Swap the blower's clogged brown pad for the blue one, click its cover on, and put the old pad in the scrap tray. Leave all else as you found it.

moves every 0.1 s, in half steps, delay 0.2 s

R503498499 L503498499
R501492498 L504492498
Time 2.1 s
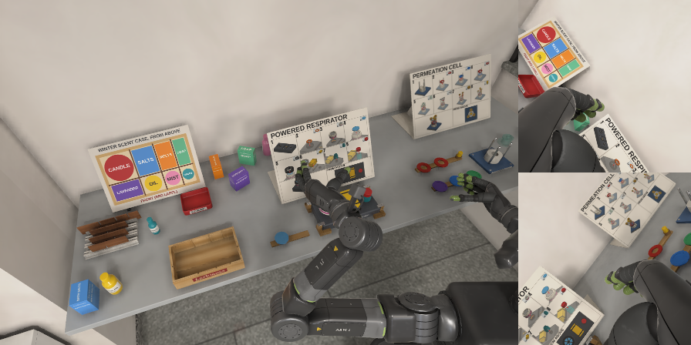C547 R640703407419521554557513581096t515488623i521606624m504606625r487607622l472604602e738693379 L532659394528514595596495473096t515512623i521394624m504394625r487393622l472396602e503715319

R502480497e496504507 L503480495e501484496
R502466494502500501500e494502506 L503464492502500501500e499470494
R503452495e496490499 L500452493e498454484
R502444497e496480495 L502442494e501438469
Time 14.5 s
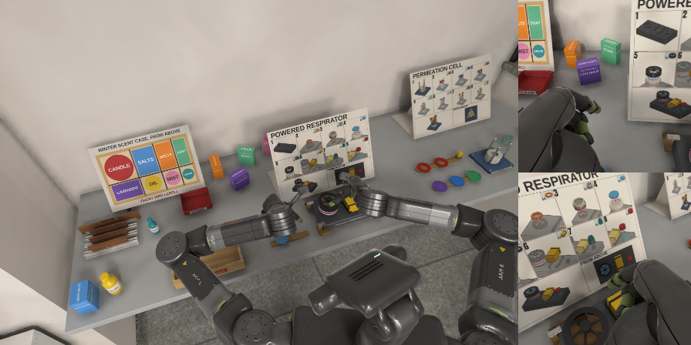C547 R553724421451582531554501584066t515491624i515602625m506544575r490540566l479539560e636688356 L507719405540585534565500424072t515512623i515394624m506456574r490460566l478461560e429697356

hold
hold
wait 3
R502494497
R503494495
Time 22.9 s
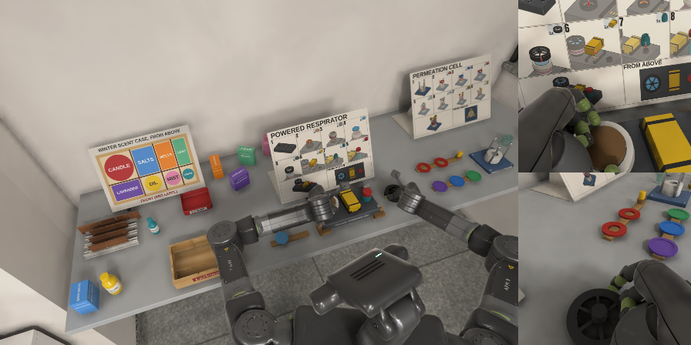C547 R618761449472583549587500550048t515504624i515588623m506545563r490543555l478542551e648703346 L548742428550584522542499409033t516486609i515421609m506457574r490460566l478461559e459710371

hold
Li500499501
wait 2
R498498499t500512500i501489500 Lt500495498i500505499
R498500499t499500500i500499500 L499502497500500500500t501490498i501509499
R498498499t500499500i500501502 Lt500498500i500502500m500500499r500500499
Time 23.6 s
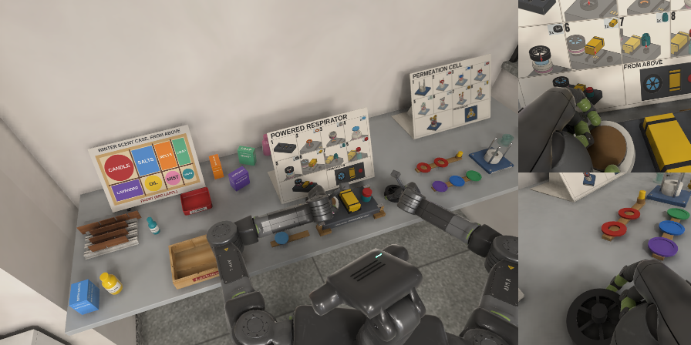C547 R618761449472583548587500550048t515504624i515588623m506545563r490543555l478542551e648704346 L547742428550584522542499409032t516486609i516421609m506457574r490460566l478461559e459710371

Rt500499501i500501503 Lt500498500i500502499m500500497r500500497l501500498
R499494497t500499500i500501502
R499492497t500498500i500502501 Lm500500497r500500497l501500497
R498484499t500492500i500508500m500499504r500498504l501498502 Lt500496498i501503498m500500497r500500497
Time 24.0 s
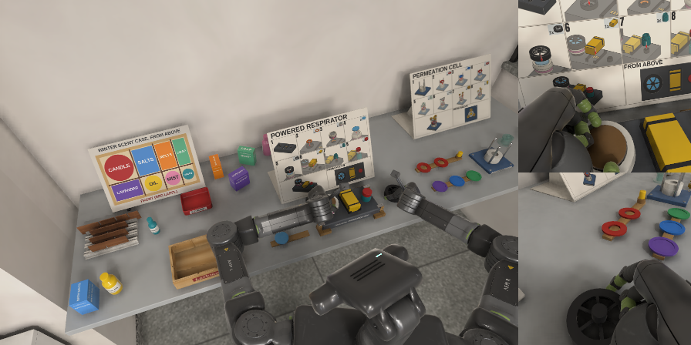C547 R618761449472583548587500550051t515501625i515591625m506545563r490543555l478542551e648704346 L547742428550584522542499409029t516483608i516423608m506456572r490460564l479461558e459710371

R498474499t500490500i500510500m500498507l500499503 Lm500500497r500500497l500500498
R498460499m500499507r500498507l501498505 Lt500495498i501505499m500500497r500500497l500500498
R499448497m500500506r500500504l500499504 Lm500500497r500499498l500499498
R499450497m500501504r500500504l500500502
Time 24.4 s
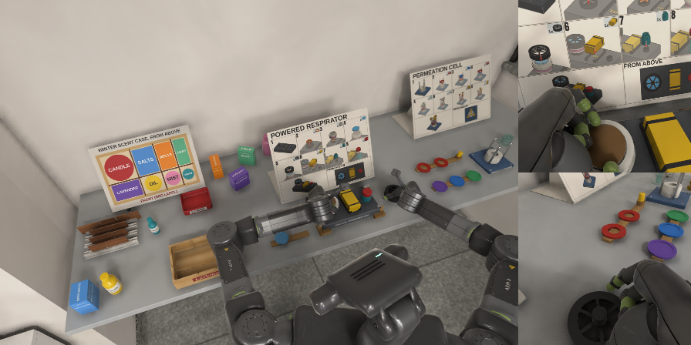C547 R618757449472583549587500550065t515492624i514601625m506543568r490541559l478541554e649702346 L548743428550584522542499409028t517483607i516423607m506456569r490460561l479461555e459710371

R498460499l500500502
R498476499m500500502r500500502 Lt499496499m500499499r499499499l500499499
Rr500500502
Rl501500501
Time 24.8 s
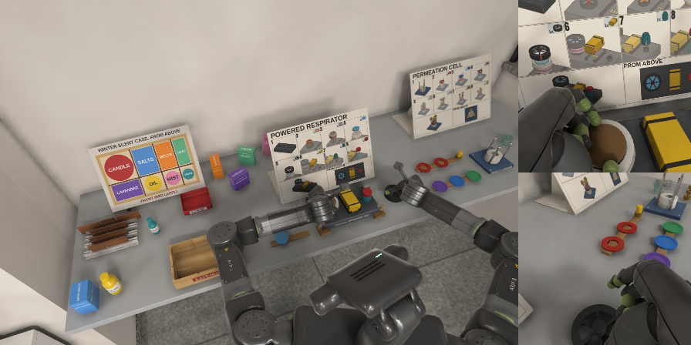C547 R618749448472583548587500550067t515491624i514602625m506544573r490541564l478540557e650698345 L548742428550584522542499409028t517482607i516422608m506456566r490459559l479460554e459710371

Rr500499501
hold
R497488498t500507500i500493500l500499501
R492474494500498500500t500512500i500487499 L498496499
R484452492500494500500t500512498i500488495e504472501 L498490499
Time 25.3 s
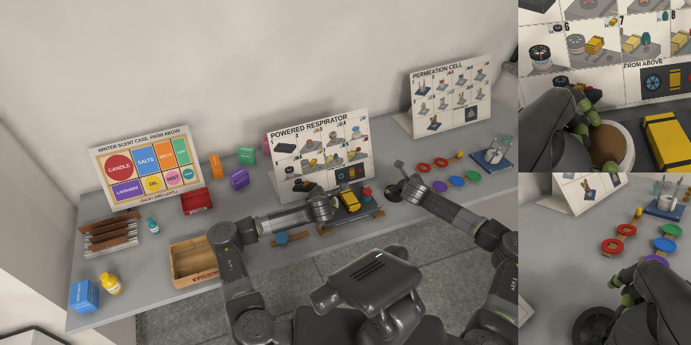C547 R618748448472583548587500550066t515491624i514601625m506543574r490540566l479540559e650698345 L548743428550584522542499409029t516483607i517423608m506455565r490458559l478459553e459710371

R474432488500492500500t500510493i501489488 L497480498
R465420484500490500500t500511485i500495492 L492464497
R452422478498486499500t500505491i500496492 L487446498500498500500
R437438472498484499500t500503493i500497495 L473438504500496500500
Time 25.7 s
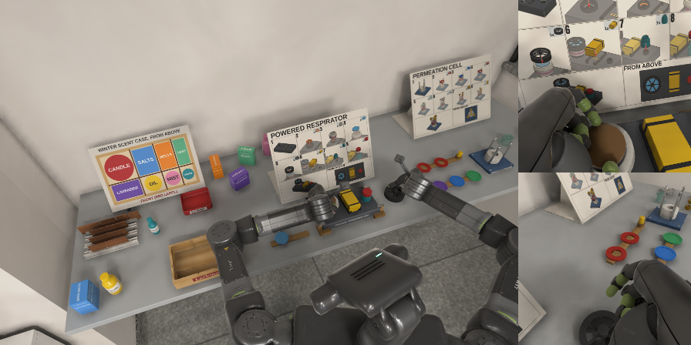C547 R614738447470583547585500553040t515508620i515583616m506543574r490540566l478539560e651693345 L547740428550584522542499409029t516483607i516423608m506455565r490458559l478459553e459709371

R420462466498482499500t500502499i501497498m500500499 L457442507500494500500e472466498
R402482459500480500500t500505498i501496499m500500497r500500497l501501498 L432454512500490500500e456470490
R395492456500478500500t500501498i500500499m500501500r500501500l501500500 L411472515499484502500e447480482
R390496456500478500500m500500501r500500501l500500501 L395486517499480502500e443492474
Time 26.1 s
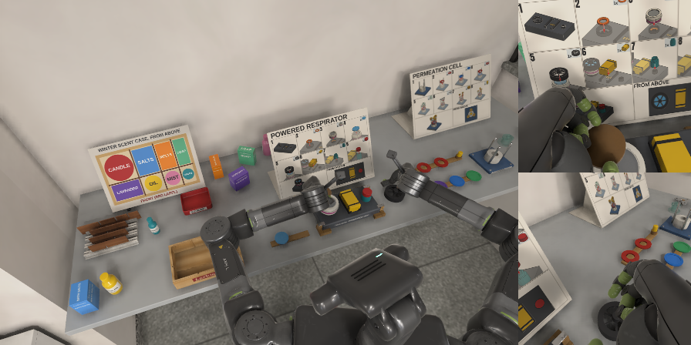C547 R597727440464583542577500564031t515514611i516579611m506543573r490540565l479539559e650688346 L539728430549584524546499411029t516483607i516423608m506455565r490458559l478459553e453702371

R391496454498478499500t500498499 L390490520499478502500e439492469
R391498454498478499500 L387494521499478502500e438492466
R391498454498478499500 L386496520499478502500e444494465
R394500453500478500500 L388496519499478502500e445494463
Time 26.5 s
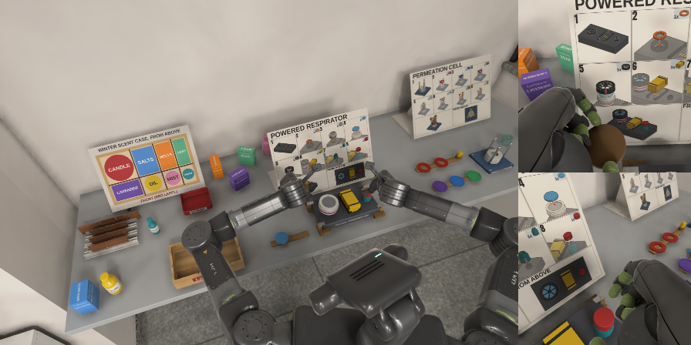C547 R575727430459584536566500575033t515514609i515580610m506543574r490540566l478539560e644687351 L516726434544585530559499419029t516483607i516423608m506455565r490458559l478459553e440700365

R392498452500478500500 L387494521499478502500e450488464
R392500452500478500500 L387494521499478502500
R391498454498478499500 L388494519499478502500
R394498453498478499500 L388496519499478502500
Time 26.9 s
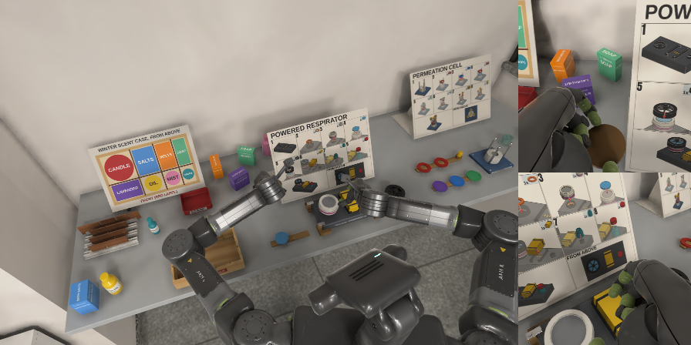C547 R552727420454584529553500585033t515514609i515580610m506543574r490540566l478539560e635687357 L492725439538585536571498429029t516483607i516423608m506455565r490458559l478459553e430699357

R394496453500478500500 L390494520499478502500
R396500454500478500500 L390494520501478503500e473488472
R399504457499478502500 L393494520501478503500e475486473
R410516459497480501500 L393494520499478502500
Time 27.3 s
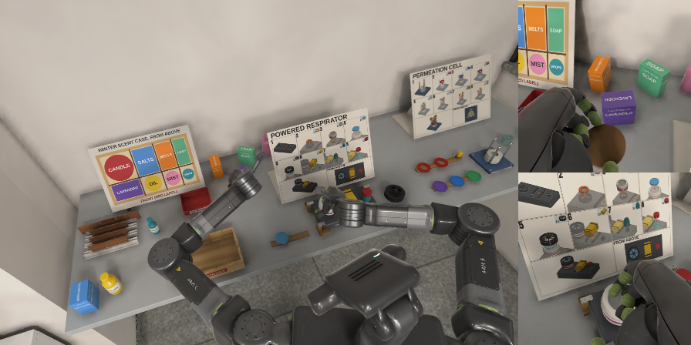C547 R530727411451585521540500592033t515514609i515580610m506543574r490540566l478539560e621687363 L469725443531586540581498441029t516483607i516423608m506455565r490458559l478459553e423698350

R425532464500482500500 L398494519499480502500
R443552474500486500500 L418494515499484502500
R458570479500490500500 L440496511501488503500
R468580483500492500500 L465494506502492501500
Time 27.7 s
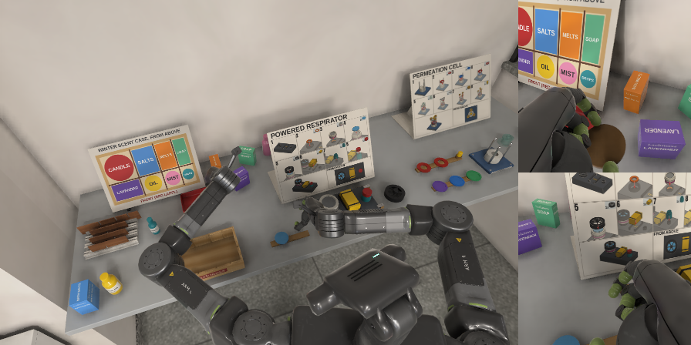C547 R513734404449585514528501596033t515514609i515580610m506543574r490540566l478539560e610691366 L448725448525587543588499453029t516483607i516423608m506455565r490458559l478459553e420696347

R471580486502492501500
R479568488501494503500 L499496497500498500500
R485548490500496500500
R492528494500498500500
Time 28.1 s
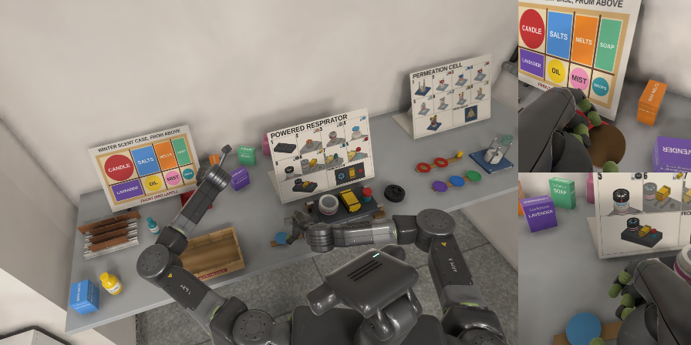C547 R506750401448585511522501597033t515514609i515580610m506543574r490540566l478539560e605700365 L443724449523587545590499456029t516483607i516423608m506455565r490458559l478459553e419696346

R496510495500498500500
hold
hold
R503498499
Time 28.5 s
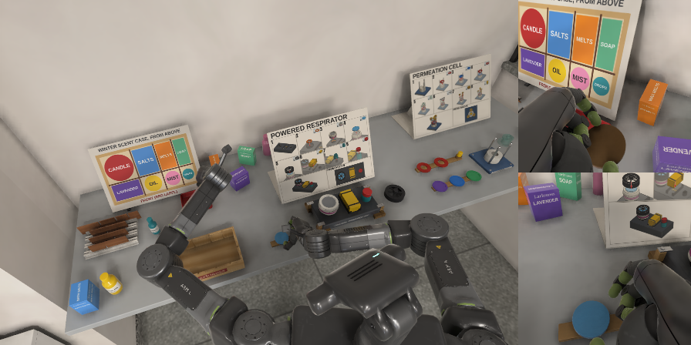C547 R505754400448585510521501598033t515514609i515580610m506543574r490540566l478539560e603703365 L443724449523587545590499456029t516483607i516423608m506455565r490458559l478459553e419696346

Lt501496499i500505499
hold
R504498498
L504496498
R504498498
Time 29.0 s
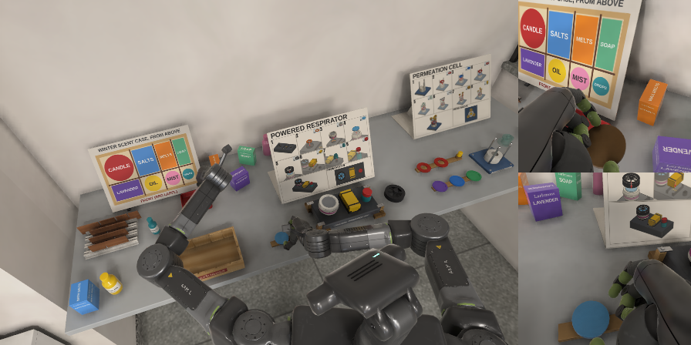C547 R505754400448585510521501598033t515514609i515580610m506543574r490540566l478539560e603703365 L443724449523587545590499456029t517483607i516423608m506455565r490458559l478459553e419696346

L504496498
hold
hold
R493506503
R486514507
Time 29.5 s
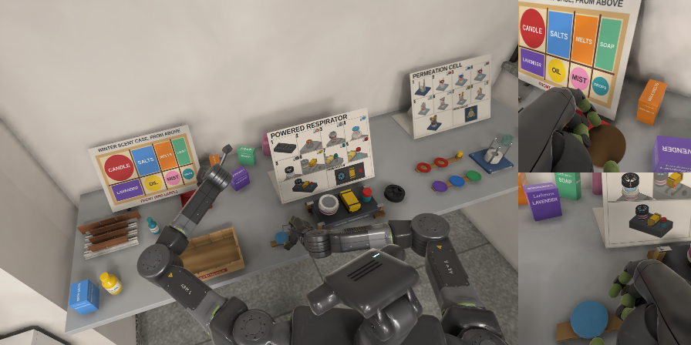C547 R506754400448585510521501598033t515514609i515580610m506543574r490540566l478539560e604703365 L443724449523587545590499456029t517483607i516423608m506455565r490458559l478459553e420696346

R480520508
R482522509
R486522507
R493522503
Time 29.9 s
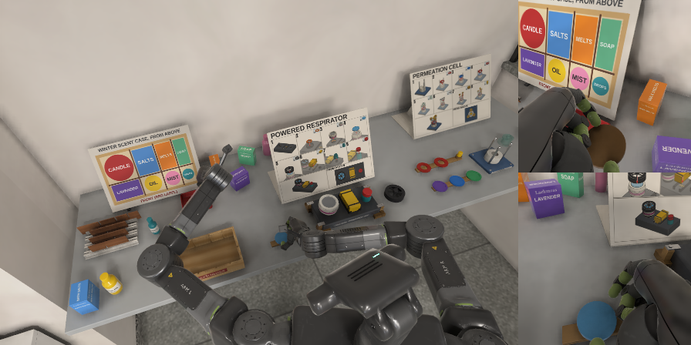C547 R502758402448585510521501598033t515514609i515580610m506543574r490540566l478539560e601704365 L443724449523587545590499456029t517483607i516423608m506455565r490458559l478459553e420696346

R498518499
R501512498
R501506498
hold
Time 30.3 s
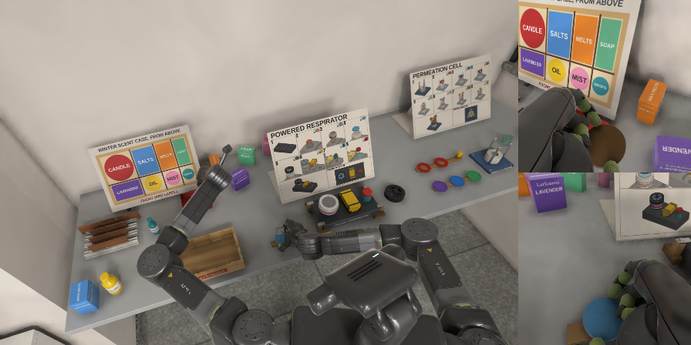C547 R501762403448585510521501598033t515514609i515580610m506543574r490540566l478539560e598707364 L443724449523587545590499456029t517483607i516423608m506455565r490458559l478459553e420696346

hold
hold
Rt501506498i501495498
Rt502511498i502490498
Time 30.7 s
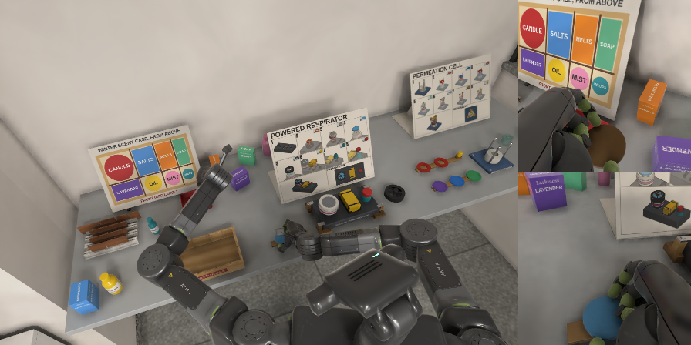C547 R500763403448585510521501598033t515514609i515580610m506543574r490540566l478539560e598708364 L443724449523587545590499456029t517483607i516423608m506455565r490458559l478459553e420696346

Rt500502500i500499500m500500499r500500499l501500499
Rt500502500i500498500m500500497r500500497l501500497 Lt499496499
Rt499502500
R503498499i500498499m500500497r500500497l501500497
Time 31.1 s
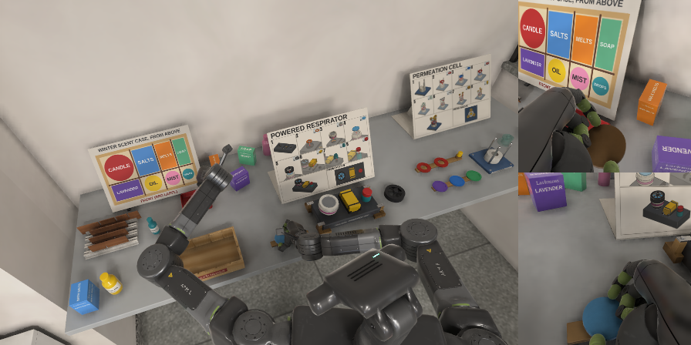C547 R500763403448585510521501598028t516517608i516577609m506543573r490540565l479539559e598708364 L443724449523587545590499456029t517483607i516423608m506455565r490458559l478459553e420696346

Rm500500497r500500497
Rt500502499m500500497r500500497l500500498
Rm500500497r500500497l500501498
R502496497m500500497r500501498
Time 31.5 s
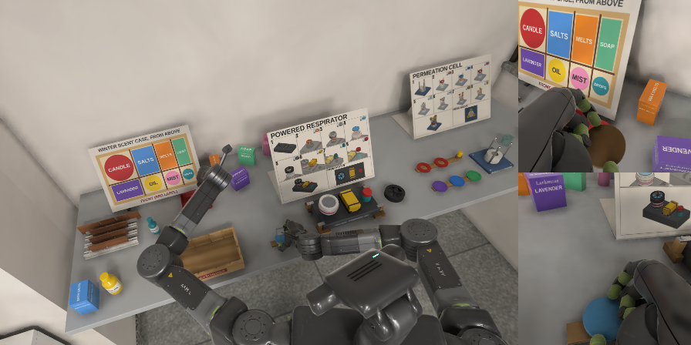C547 R501763403448585510521501598028t516517608i516577609m506544569r490540561l479539555e598708364 L443724449523587545590499456029t516483607i516423608m506455565r490458559l478459553e420696346

R502488497m500501498l500501499
R503476499r500501499l500501499
R506452502500502500500t500503499i501496498
R511430502500504500500r499501499
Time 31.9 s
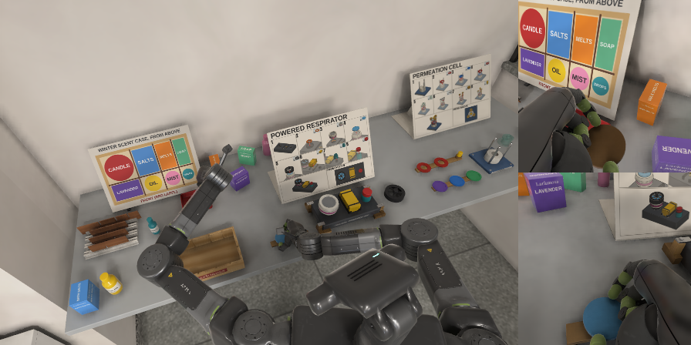C547 R501761403448585510521501598029t516517608i516577609m506544566r490541559l479540553e598707365 L443724449523587545590499456029t516483607i516423608m506455565r490458559l478459553e420696346

R512408503502506501500
R518396505502508501500
R527394511500510500500
R539408517500512500500
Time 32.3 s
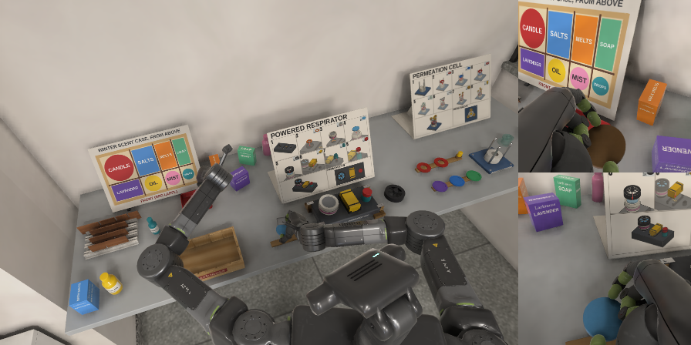C547 R503744405448585513525500597029t516516608i516577608m506544566r490541559l478541553e601697366 L443724449523587545590499456029t516483607i516423608m506455565r490458559l478459553e420696346

R559436527500514500500
R578464538501518498500
R595482549501522498500
R598492551502524501500
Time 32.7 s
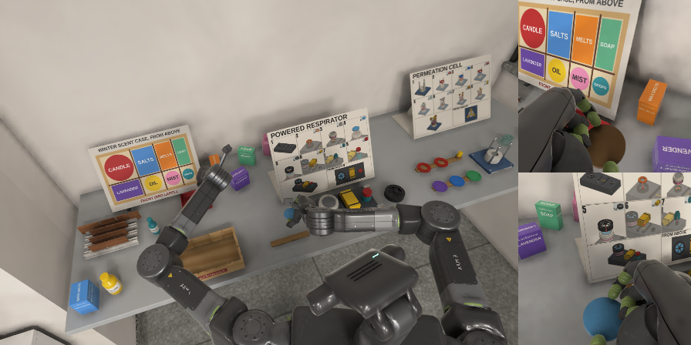C547 R514730411451585519535500594029t516516608i516577608m506544566r490541559l478541553e608689366 L443724449523587545590499456029t516483607i516423608m506455565r490458559l478459553e420696346

R601498551502524501500
R594504546501522498500
R583514541501516498500
R567526533500512500500
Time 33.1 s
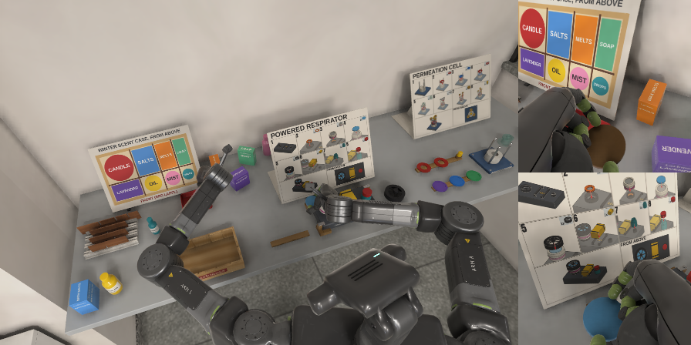C547 R535730422454585527550499587029t516516608i516577608m506544566r490541559l478541553e620689363 L443724449523587545590499456029t516483607i516423608m506455565r490458559l478459553e419696346

R549534523
R533536515
R517528507503500499500
R509520501
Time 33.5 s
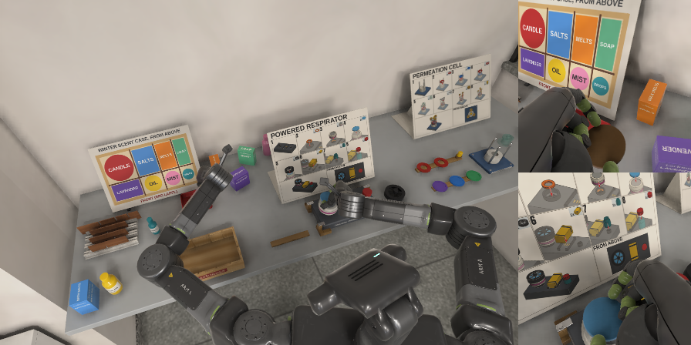C547 R545736428456585529555500584029t516516608i516577608m506544566r490541559l478541553e626692361 L443724449523587545590499456029t516483607i516423608m506455565r490458559l478459553e419696346

R503510499
hold
hold
hold
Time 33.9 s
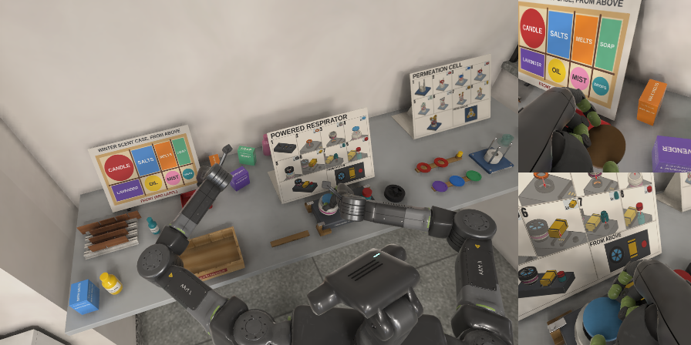C547 R546740428456585530555499584029t516516608i516577608m506544566r490541559l478541553e626694361 L443724449523587545590499456029t516483607i516423608m506455565r490458559l478459553e419696346

R502502497
R502506497
R502510497
R502510497
R502510497
R502506497
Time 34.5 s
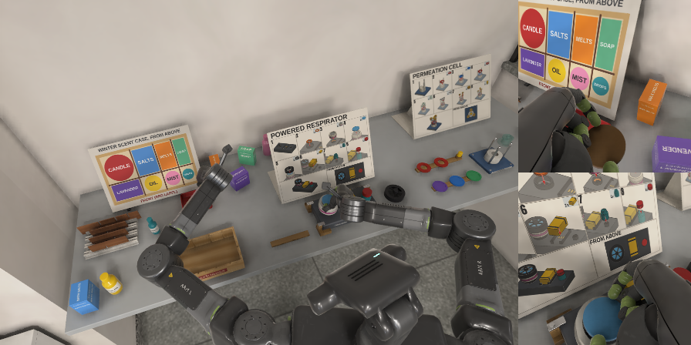C547 R546741428456585530555499584029t516516608i516577608m506544566r490541559l478541553e626695361 L443724449523587545590499456029t516483607i516423608m506455565r490458559l478459553e419696346

hold
hold
R501500498t500503499i500498499
Rt500501500i500499500
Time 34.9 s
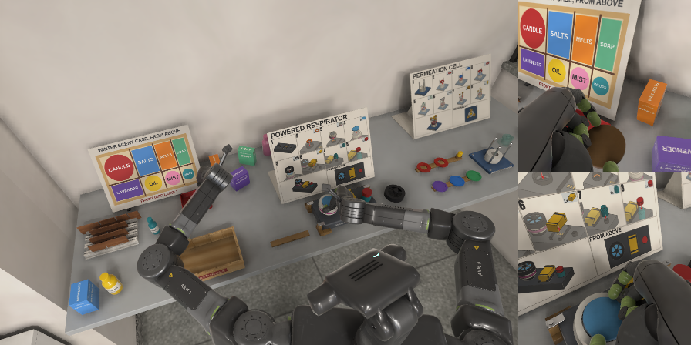C547 R546743428456585530555499584029t516517607i516577608m506544566r490541559l478541553e626695361 L443724449523587545590499456029t516483607i516423608m506455565r490458559l478459553e419696346

R501498498t500499500i500501500
Rt500498500i500501500
Rt499497501i499502501
Rt499496503i499503503
hold
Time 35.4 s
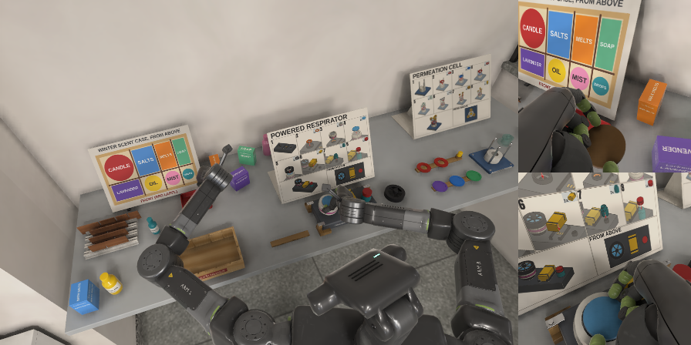C547 R546743428456585530555499584030t517516607i516578608m506544566r490541559l478541553e626695361 L443724449523587545590499456029t516483607i516423608m506455565r490458559l478459553e419696346

R502496497t499496502
R501490498i500502501
R503476499t498497501
R507458500500502500500t499499501m500500501r500500501l500500501
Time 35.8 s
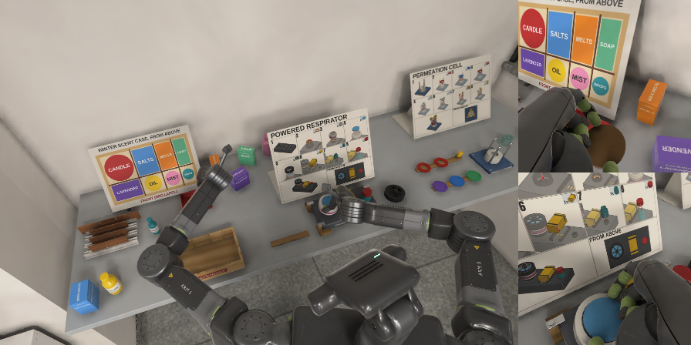C547 R546742428456585530555499584034t516513610i515580611m506544566r490541559l478541553e626695361 L443724449523587545590499456029t516483607i516423608m506455565r490458559l478459553e419696346

R524448499500504500500t500501499i500499499m500499505r500500503l500499503
R543448504500508500500t500502499m500500506r500500504l500499504
R569464508501512503500t500502499m500500505l501499504
R592480513501516503500m500500503r500500502l501499503
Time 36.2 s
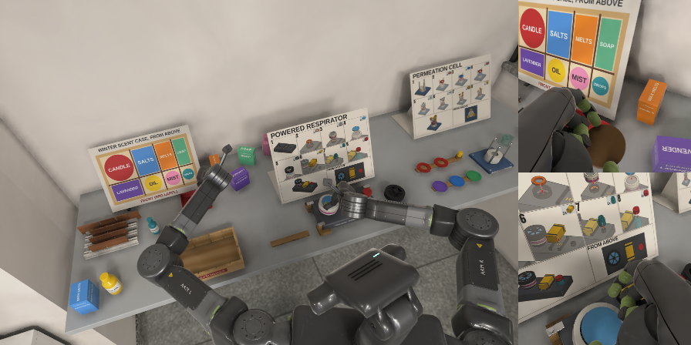C547 R548735428457585531556499583036t515511610i515581611m506544568r490541560l478541554e627691360 L443724449523587545590499456029t516483607i516423608m506455565r490458559l478459553e419696346

R607492516502518501500m500499502r500500502l500500502
R610496518500520500500r500500502l500500501
R613498518500522500500m500500501
R613498518501522503500r500499501l501500501
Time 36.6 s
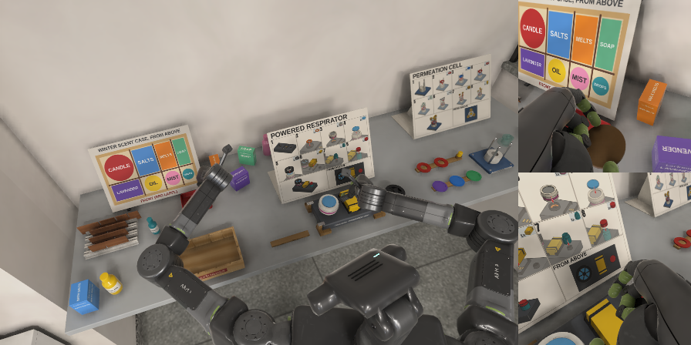C547 R568730432460584536565499576033t515513609i515580610m506543573r490541564l478539559e640689354 L443724449523587545590499456029t516483607i516423608m506455565r490458559l478459553e419696346

R616498517502520501500
R616500517502520501500r500499501
R611504517502520501500
R607510516502520501500
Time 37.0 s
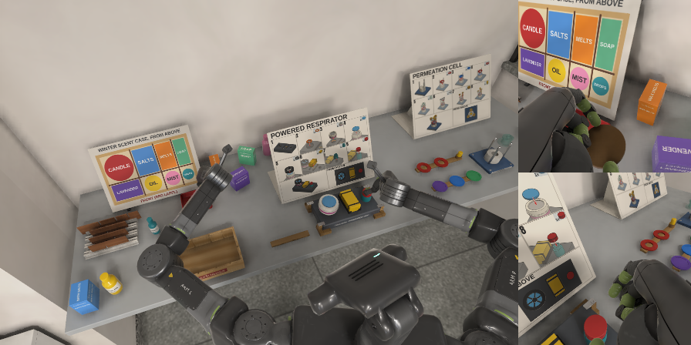C547 R591730437465584542576499565033t515513609i515580610m506544574r490540566l479539560e650689346 L443724449523587545590499456029t516483607i516423608m506455565r490458559l478459553e419696346

R589526514502518501500
R573546510500514500500
R552564506500510500500
R538570504500508500500
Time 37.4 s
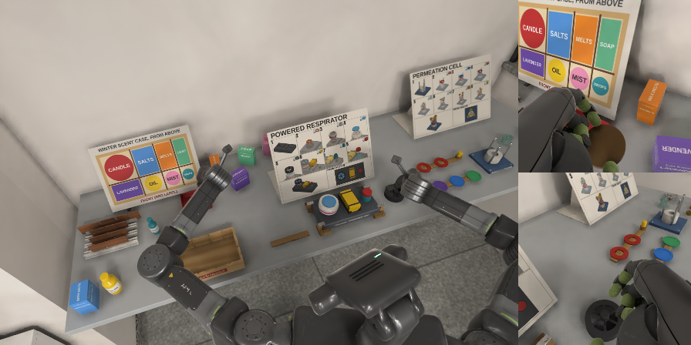C547 R610733440469583547583500555033t515513609i515580610m506544574r490540566l479539560e654691342 L443724449523587545590499456029t516483607i516423608m506455565r490458559l478459553e419696346

R525560502500506500500
R516542501502504501500
R507520500 Lt498496499
hold
